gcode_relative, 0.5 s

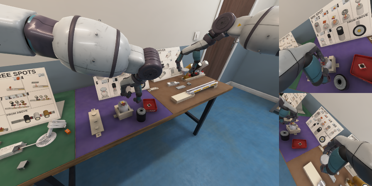R 801 -403 1035, 0 -1 -100, 72 70 -1, 41, tips 22 27 153, 33 88 154, 9 88 154. L 695 -50 926, 0 0 -100, -75 -67 0, 16, tips 24 -33 133, 25 -84 136, 9 -54 93. Base. Camera 262 -16 1260, 82 -15 -56, -18 -98 0

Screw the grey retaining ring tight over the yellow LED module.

T1 G91 G1 X0.0 Y0.0 Z0.0 A0.0 B0.0 C0.0 S26.7
T2 G91 G1 X-25.8 Y-38.7 Z-14.7 A0.0 B0.3 C10.3 S15.4
